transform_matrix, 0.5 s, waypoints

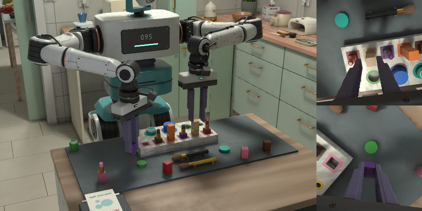R 497 -189 68, 0 0 -100, 53 -85 0, 21. L 446 76 110, 0 -1 -100, -1 -100 1, 32. Base. Camera 1631 -549 698, -86 35 -38, 38 93 -1
right matrix: 0.846 0.534 0.005 0.497 0.534 -0.846 0.002 -0.189 0.005 0.001 -1.000 0.068; gripper: 0.021
left matrix: 1.000 -0.015 0.003 0.446 -0.015 -1.000 -0.006 0.076 0.004 0.006 -1.000 0.110; gripper: 0.032
base: 0.000 0.000 0.000

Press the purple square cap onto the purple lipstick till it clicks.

right matrix: 0.939 0.344 0.000 0.477 0.344 -0.939 -0.004 -0.109 -0.002 0.003 -1.000 0.135; gripper: 0.009
left matrix: 0.992 -0.123 0.002 0.506 -0.123 -0.992 -0.006 0.147 0.003 0.006 -1.000 0.133; gripper: 0.040
